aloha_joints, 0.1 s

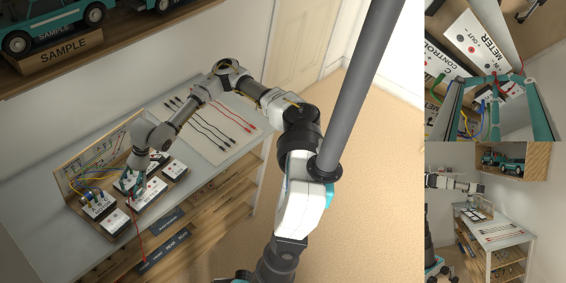R joints 76 51 -96 113 73 -62 -18, 568 -145 879, 15 25 -96, 10 96 26, 6, tips 0 -7 199, 8 6 198, -9 6 199. Torso joints 416. Base. Camera 180 654 2107, 9 -67 -73, -98 -17 4
[1.332, 0.890, -1.667, 1.975, 1.266, -1.080, -0.322, 0.03, 0.000, -0.007, 0.199, 0.008, 0.006, 0.198, -0.009, 0.006, 0.199, 0.416, 0.000, 0.000, 0.000]

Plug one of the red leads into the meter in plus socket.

[1.388, 0.767, -1.692, 1.887, 1.334, -1.256, -0.299, 0.10, 0.000, 0.008, 0.193, -0.018, -0.007, 0.185, 0.017, -0.008, 0.186, 0.416, 0.000, 0.000, 0.000]
